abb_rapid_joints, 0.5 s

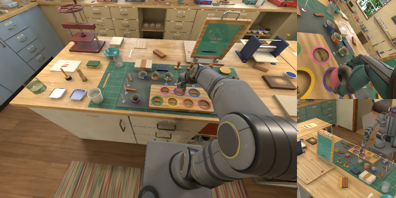R joints 10 -5 9 122 13 26 -28, 467 17 92, 3 -10 -99, 97 26 0, 52, tips 12 4 104, 18 69 105, 3 68 105. Torso joints 470. Base. Head 6 54. Camera 11 166 572, 58 6 -81, 10 -99 0
MoveAbsJ [9.9,-4.7,8.7,122.4,13.2,25.8,-28.1], vmax, fine, tool0;
g_MoveTo 51.8;
Set_thumb [12.1,4.1,104.4];
Set_index [18.1,68.9,105.5];
Set_middle [3.1,68.3,104.8];
Set_torso [469.7];
Set_base [0.0,0.0,0.0];
Set_head [5.8,54.5];

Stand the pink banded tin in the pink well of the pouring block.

MoveAbsJ [6.0,-0.8,22.0,121.3,-14.0,23.1,10.0], vmax, fine, tool0;
g_MoveTo 36.8;
Set_thumb [12.8,7.9,104.6];
Set_index [17.9,66.9,105.1];
Set_middle [3.2,67.0,104.5];
Set_base [0.0,-0.1,0.0];
